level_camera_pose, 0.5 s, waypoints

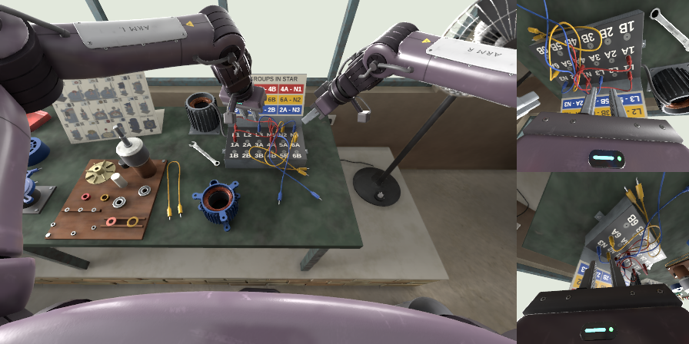R 156 443 519, -40 87 29, -65 -4 -76, 23. L -23 432 513, 17 92 35, -94 5 34, 24. Base. Head 2 55. Camera 589, 0 82 58, 100 0 0
R539611380460587529435496424023 L494608378517592535406505534024 B500500500 E500500

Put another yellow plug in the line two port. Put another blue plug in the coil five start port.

R530611360471595492413471460023 L474610358518598495402519509024
